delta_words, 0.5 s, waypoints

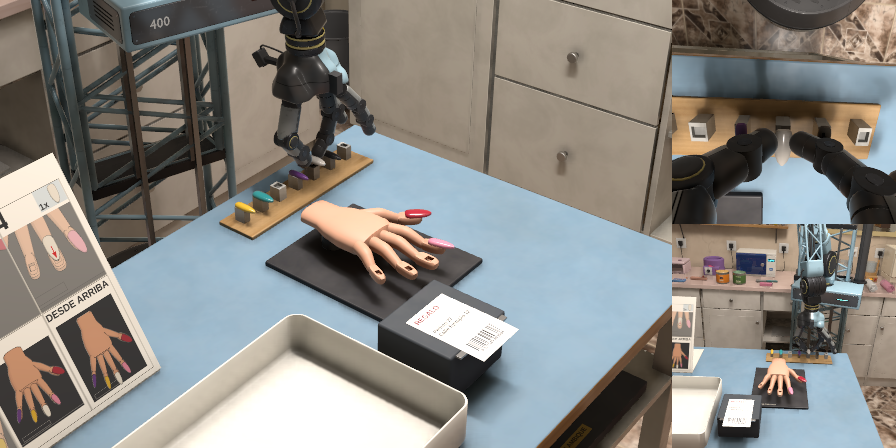R -55 874 1537, 2 100 2, 64 -3 77, 9, tips 0 -18 176, 30 109 169, 0 15 178, -30 108 169. Camera 1751, -1 55 83, 100 2 0

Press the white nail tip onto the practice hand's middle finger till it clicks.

R down 10 close 9t500505498i500499500m500493497r500500500
